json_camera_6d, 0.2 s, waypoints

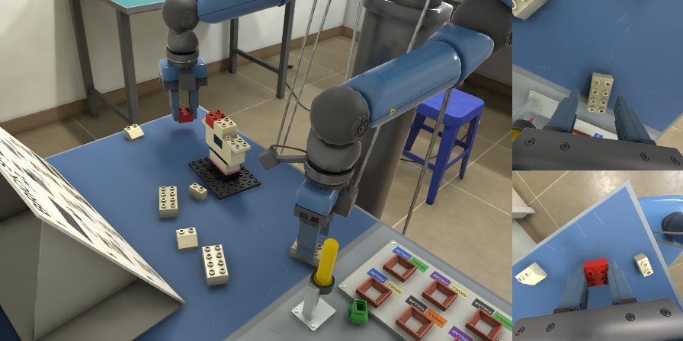R -163 -131 992, -7 80 60, 93 -16 33, 31. L 92 108 695, -7 80 59, 49 -49 72, 52. Base. Camera 539, 7 -80 -59
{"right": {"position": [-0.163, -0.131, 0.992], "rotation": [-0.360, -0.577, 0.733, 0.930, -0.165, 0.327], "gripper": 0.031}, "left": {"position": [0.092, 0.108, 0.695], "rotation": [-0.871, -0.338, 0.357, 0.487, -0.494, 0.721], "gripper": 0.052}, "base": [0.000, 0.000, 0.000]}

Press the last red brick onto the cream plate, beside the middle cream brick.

{"right": {"position": [-0.154, -0.157, 0.960], "rotation": [-0.384, -0.572, 0.724, 0.921, -0.180, 0.346], "gripper": 0.000}, "left": {"position": [0.092, 0.108, 0.695], "rotation": [-0.871, -0.338, 0.357, 0.487, -0.493, 0.721], "gripper": 0.052}, "base": [0.000, 0.000, 0.000]}
